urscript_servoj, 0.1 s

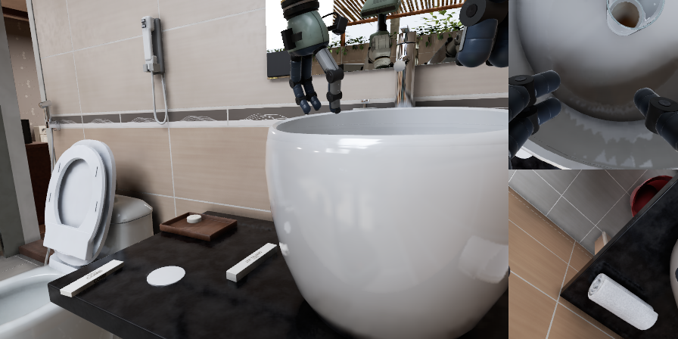R joints -22 108 192 0 -108 -68, 591 46 420, 0 0 -100, 0 100 0, 126, tips 0 -75 146, 12 74 147, -12 74 147. L joints 28 104 222 4 -88 68, 664 484 394, 26 7 -96, 10 -99 -5, 56, tips 0 41 146, 12 -33 147, -12 -33 147. Torso joints 614. Camera 407 -33 382, 24 95 -18, 97 -25 -3
servoj([-0.3787, 1.8871, 0.192, -0.0011, -1.8875, -1.1926]) # right
rq_move(0) # right
set_thumb([0.000, -0.075, 0.146]) # right
set_index([0.012, 0.074, 0.147]) # right
set_middle([-0.012, 0.074, 0.147]) # right
servoj([0.4941, 1.8157, 0.222, 0.0614, -1.5438, 1.1811]) # left
rq_move(141) # left
set_thumb([0.000, 0.041, 0.146]) # left
set_index([0.012, -0.033, 0.147]) # left
set_middle([-0.012, -0.033, 0.147]) # left
set_torso([0.614])

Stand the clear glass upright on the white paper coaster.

servoj([0.4636, 1.7436, 0.239, 0.0867, -1.3943, 1.2533]) # left
rq_move(160) # left
set_thumb([0.000, 0.038, 0.145]) # left
set_index([0.012, -0.028, 0.146]) # left
set_middle([-0.012, -0.028, 0.146]) # left
